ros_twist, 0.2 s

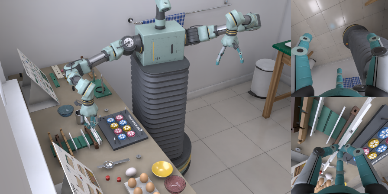R 417 -530 114, 0 -1 -100, -16 99 -1, 0, tips 0 -10 147, 6 5 146, -5 5 146. L 359 288 354, 0 0 -100, 34 -94 0, 142, tips 0 82 147, 71 -41 147, -71 -41 147. Base. Camera 1765 -642 1200, -79 25 -56, 30 95 -1

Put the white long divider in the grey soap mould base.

right_twist: {linear: {x: -0.039, y: 0.277, z: 0.003}, angular: {x: -0.08, y: -0.04, z: -0.03}}
right_gripper: {position: 0.015}
right_thumb: {thumb_x: 0.000, thumb_y: 0.000, thumb_z: 0.000}
right_index: {index_x: 0.000, index_y: 0.000, index_z: 0.000}
right_middle: {middle_x: 0.000, middle_y: 0.000, middle_z: 0.000}
left_twist: {linear: {x: 0.000, y: 0.000, z: 0.000}, angular: {x: 0.00, y: 0.00, z: 0.00}}
left_gripper: {position: 0.142}
left_thumb: {thumb_x: 0.000, thumb_y: 0.000, thumb_z: 0.000}
left_index: {index_x: 0.000, index_y: 0.000, index_z: 0.000}
left_middle: {middle_x: 0.000, middle_y: 0.000, middle_z: 0.000}
cmd_vel: {linear: {x: 0.000, y: 0.000}, angular: {z: 0.00}}
